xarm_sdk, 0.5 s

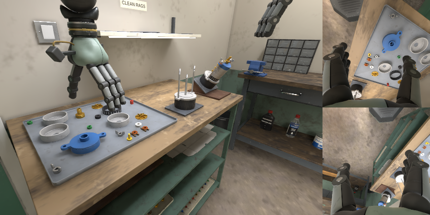R 450 -185 362, 0 0 -100, 0 100 0, 126, tips 0 -75 145, 23 74 147, 0 74 147, -23 74 147. L 410 281 193, -1 1 -100, 22 98 0, 126, tips 0 76 145, 23 -74 147, 0 -74 147, -23 -74 147. Base. Camera 44 40 343, 90 15 -40, 17 -99 2
right.set_servo_cartesian([449.5, -184.5, 361.6, 179.9, -0.1, 180.0])
right.set_gripper_position(850)
right.move_thumb(0.0, -75.3, 145.1)
right.move_index(23.0, 73.6, 146.7)
right.move_middle(0.0, 73.6, 146.7)
right.move_ring(-23.0, 73.6, 146.7)
left.set_servo_cartesian([409.9, 280.7, 193.5, 179.7, -0.5, 167.5])
left.set_gripper_position(850)
left.move_thumb(0.0, 75.7, 144.9)
left.move_index(23.0, -74.1, 146.5)
left.move_middle(0.0, -74.1, 146.5)
left.move_ring(-23.0, -74.1, 146.5)
base.move(0.0, 0.0, 0.0)

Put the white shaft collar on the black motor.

right.set_servo_cartesian([449.8, -184.3, 361.7, 179.9, 0.0, 180.0])
left.set_servo_cartesian([410.2, 280.9, 193.4, 179.8, -0.5, 167.6])
base.move(121.1, -83.8, 5.5)
